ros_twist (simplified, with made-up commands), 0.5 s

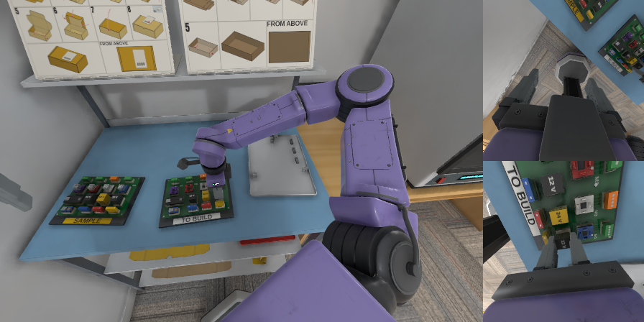R 430 -174 58, 0 0 -100, 90 -44 0, 27. L 441 210 309, 0 0 -100, 0 -100 0, 94. Base. Head -35 48. Camera 115 -45 571, 55 -39 -74, -58 -82 0

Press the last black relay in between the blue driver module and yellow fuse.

right_twist: {linear: {x: 0.003, y: 0.000, z: -0.017}, angular: {x: -0.01, y: 0.01, z: 0.00}}
right_gripper: {position: 0.000}
left_twist: {linear: {x: 0.000, y: 0.000, z: 0.000}, angular: {x: 0.00, y: 0.00, z: 0.00}}
left_gripper: {position: 0.094}
cmd_vel: {linear: {x: 0.000, y: 0.000}, angular: {z: 0.000}}
head: {pan: 0.00, tilt: 0.00}
